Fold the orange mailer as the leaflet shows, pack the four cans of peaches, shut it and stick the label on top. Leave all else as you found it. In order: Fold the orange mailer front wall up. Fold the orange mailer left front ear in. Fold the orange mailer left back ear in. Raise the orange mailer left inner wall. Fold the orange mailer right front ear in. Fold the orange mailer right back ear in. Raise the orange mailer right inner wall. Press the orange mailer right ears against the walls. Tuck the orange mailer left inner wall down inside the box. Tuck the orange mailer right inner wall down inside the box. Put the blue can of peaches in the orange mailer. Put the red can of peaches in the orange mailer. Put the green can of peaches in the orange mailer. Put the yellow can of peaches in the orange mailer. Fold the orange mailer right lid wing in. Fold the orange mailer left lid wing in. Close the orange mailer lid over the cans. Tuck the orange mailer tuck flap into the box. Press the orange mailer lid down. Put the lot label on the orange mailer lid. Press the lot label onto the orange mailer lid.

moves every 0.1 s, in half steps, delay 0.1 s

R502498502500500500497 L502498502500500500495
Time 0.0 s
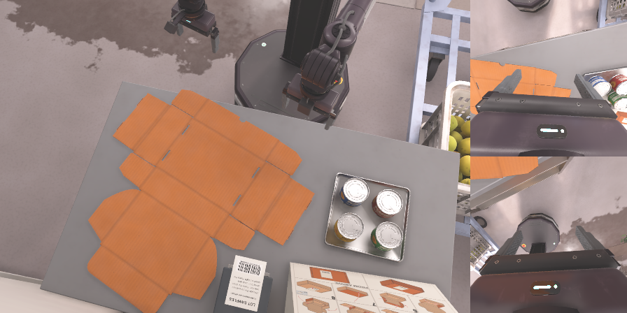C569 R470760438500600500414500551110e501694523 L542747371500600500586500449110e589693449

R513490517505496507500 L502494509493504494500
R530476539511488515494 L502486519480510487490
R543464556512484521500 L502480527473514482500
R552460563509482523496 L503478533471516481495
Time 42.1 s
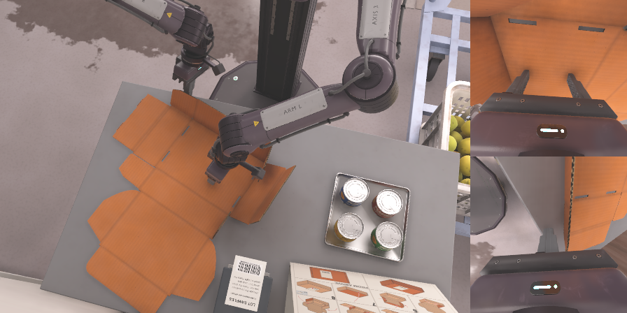C569 R461779402479592468449462423000e411676428 L486779346483598512444500417079e562677352

hold
R500500500
R495498497
R472486479
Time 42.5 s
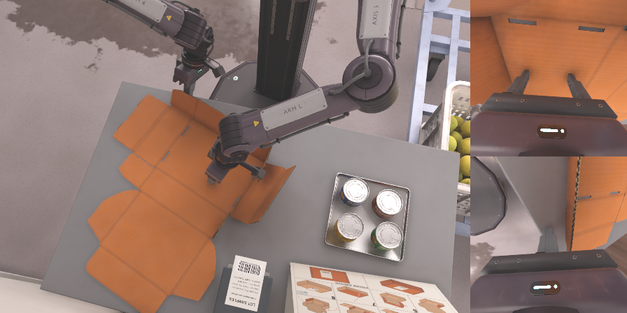C569 R461779402479592468449462423000e410675429 L486779346483598512444500417079e562677352

R447474460
R449470444
R464470431500498500500e495464503
R490470422502494502500
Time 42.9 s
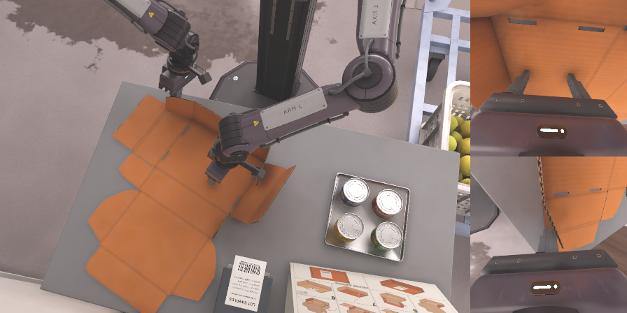C569 R451773390479592468449462423000e406667433 L486779346483598511444500417079e562677352

R514474419503488505500
R537484426505480507500
R553492438507474508500
R565500457508470510500e557500435
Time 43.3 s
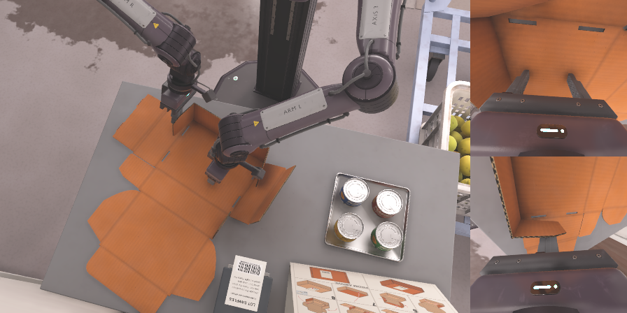C569 R458769375479593469463463415000e415666422 L486779346483598512444500417079e562677352

R570506472506470511500e561502438
R574512490506470510500e561508448
R565516504508470510500
R510504502508470510500
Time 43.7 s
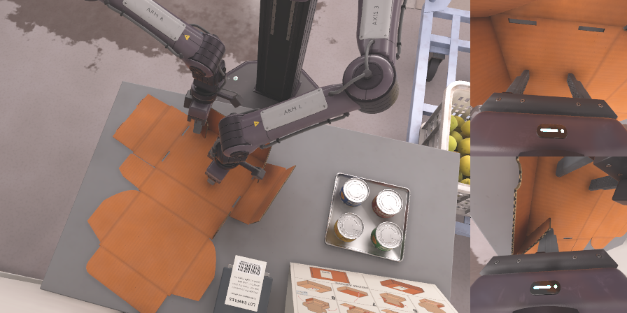C569 R474771372479593469487466407000e428667410 L486779346483598512444500417079e562677352

R449488497506470510500
R419484507506470510500
R416490527506468510500
R429500546508468510500
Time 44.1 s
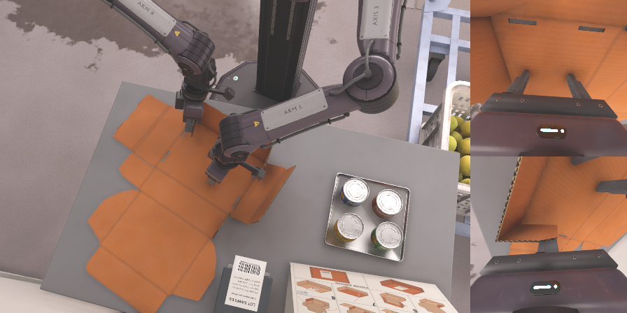C569 R460769374479593468512470405000e418661418 L486779346483598512444500417079e562677352

R441508553508470510500e446502562
R444512521506470510500e450518559
R442516483508470510500e468520542
R440516464508470510500e477520532
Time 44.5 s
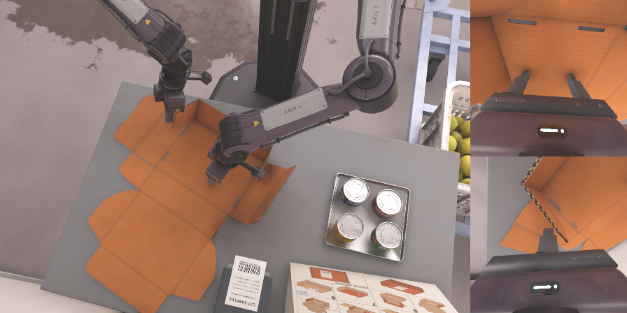C569 R447771378479593469536477409000e408662430 L486779346483598511444500417079e562677352

R441514460508470508500e487510524
R441510460508470508500e493500513
R444506457508468510500e495502505
R443508459508468510500e494512507
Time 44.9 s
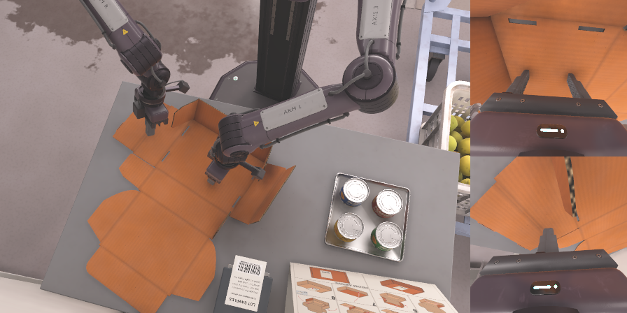C569 R434774369480593470557486419000e406664433 L486779346483598512444500417079e562677352

R443506459507470508500
R444506457507470508500
R444504455508470510500e507502485
R444504457508470510500e509512488
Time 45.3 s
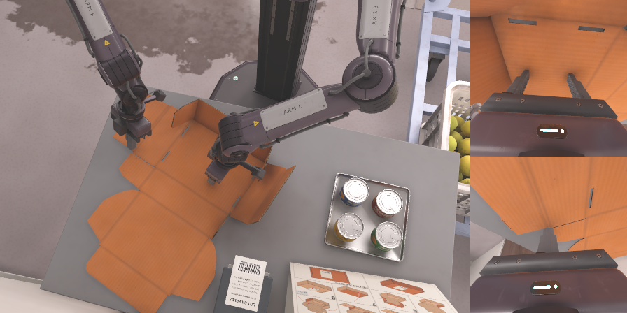C569 R421775359481594471575495434000e407665432 L486779346483598511444500417079e562677352

R449506460507472508500
R468504477503482505500
R490500492502494502500
hold
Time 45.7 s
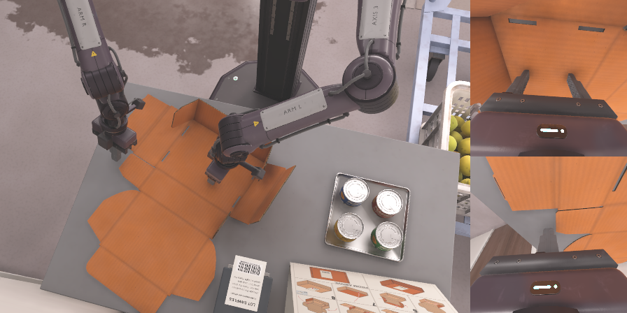C569 R414776354481594472584500445000e408666430 L486779346483598511444500417079e562677352

hold
R502518500
R504532499
R507524497
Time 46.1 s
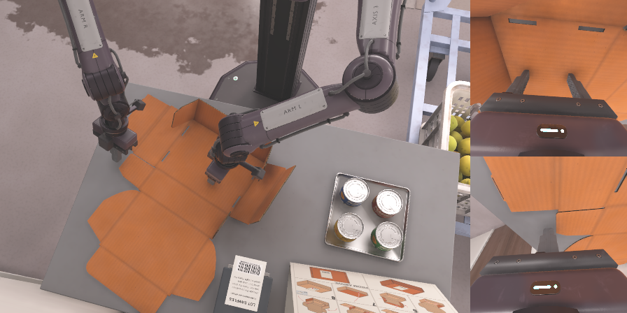C569 R415779354481594472583500445000e409668429 L486779346483598511444500417079e562677352

R508506493
R512504490
R517504489
R515494489
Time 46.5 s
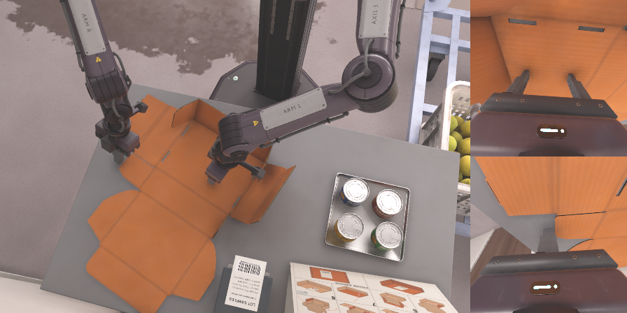C569 R415780353480594472583501445000e410668428 L486779346483598511444500417079e562677352

R514482491
R513462488
R519446486
R531438480
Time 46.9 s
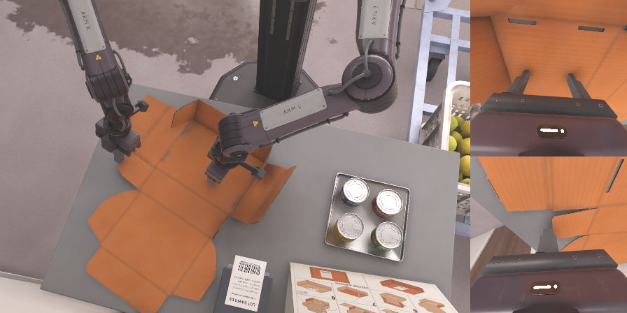C569 R417773352480594472583501445000e409665428 L486779346483598511444500417079e562677352

R540438474
R550448466
R558460461
R565476455495498495500e530490464
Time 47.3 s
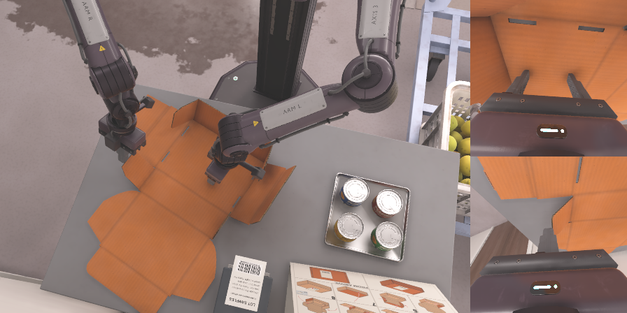C569 R426760346481594472583501445000e413660424 L486779346483598511444500417079e562677352

R567494455494496490500e527500471
R563514456492494488500
R558528459489494485500
R551542464489494483500
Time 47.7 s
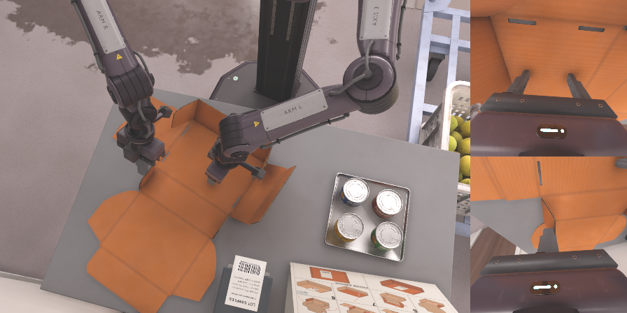C569 R440763336490593466585490448000e417663419 L486779346483598512444500417079e563677352

R544552469489492485500
R534562477492494490500
R524556485497498495500
R500502500500500500500
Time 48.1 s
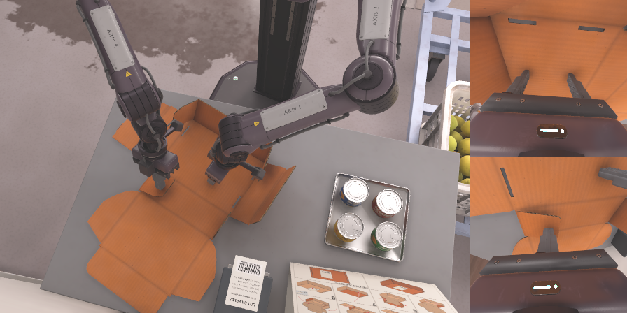C569 R448775331499592461586481452000e421672416 L486779346483598511444500417079e563677352

R476446517503502505500
R452430534508506512500
R437444546513508517500e483452513 L502522502500500500500
R426468549512508519500e485464513
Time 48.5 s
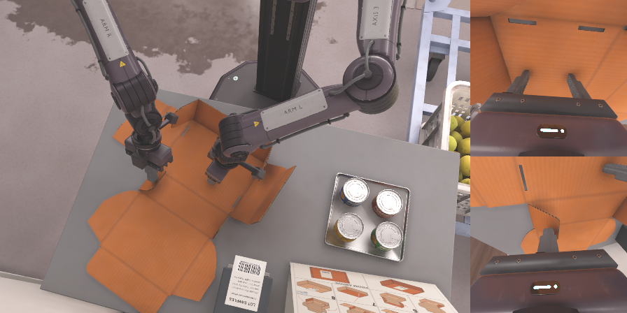C569 R439763337490593466585490448000e417663420 L486779346483598511444500417079e562677352

R424490557513508515515e481478522
R441500575511504505500
R463500592510502494530
R480508600510500490500
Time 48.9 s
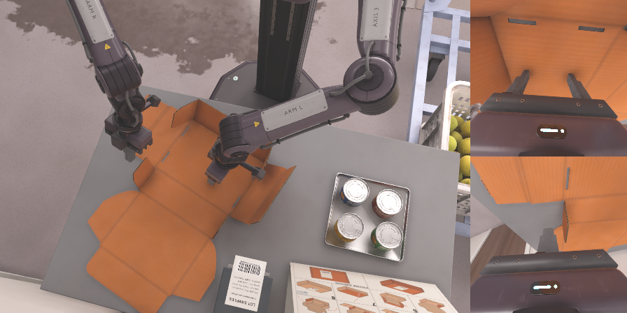C569 R426761353485595474583498445000e408659430 L486779346483598512444500417079e563677352

R487520597510498490540
R494534593510500490538
R500546592511500488538e474516552
R503550589509500488500
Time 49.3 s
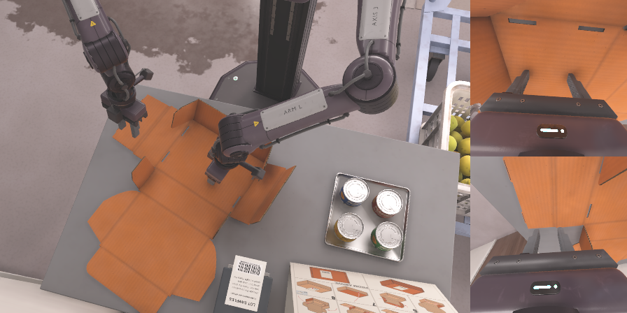C569 R425768374493598481583496445051e401661444 L486779346483598511444500417079e562677352

R502548582508500490500e483528551
R501530551e488526536
R500508516
hold
